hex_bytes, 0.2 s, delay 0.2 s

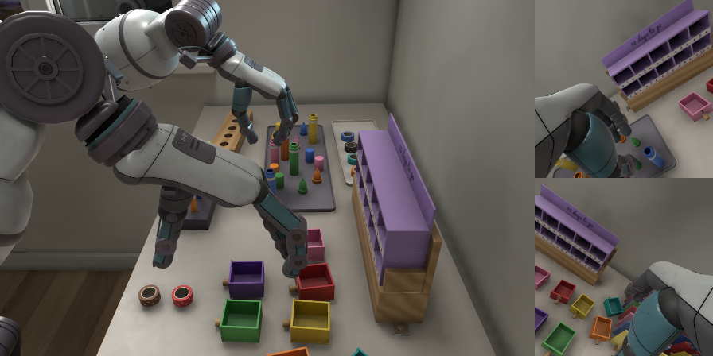R -60 326 345, 0 100 0, 100 0 -2, 119, tips 21 -14 152, 30 130 154, 6 130 155. L -22 395 760, 1 100 0, -100 1 3, 30, tips 22 -34 152, 33 -84 154, 9 -84 154. Base. Camera 554, -2 55 84, 100 4 0

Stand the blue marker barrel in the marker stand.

8008008008008008000008008008008008008008008008008357FA862800800800B2F800800800800800800800800800800800800
